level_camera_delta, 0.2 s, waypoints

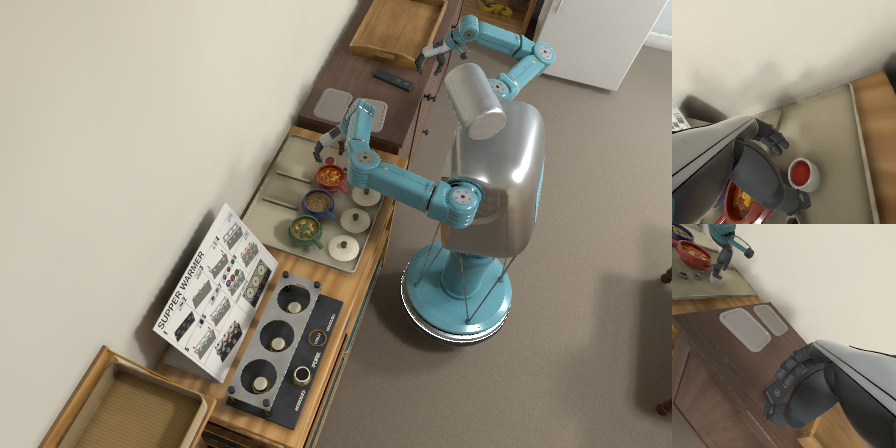R 389 1401 1660, 0 100 0, -98 0 18, 37, tips 15 21 124, 24 73 125, 7 73 125. L 22 1516 1337, 0 100 0, 94 0 35, 65, tips 15 -6 125, 24 -86 126, 7 -86 125. Base. Camera 1579, 2 82 57, 100 -3 0

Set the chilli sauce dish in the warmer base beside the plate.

R500500500500500500501t500500500i500500500m500500500 L501517499500500500492t500496500i500504500m500505500 B500500500
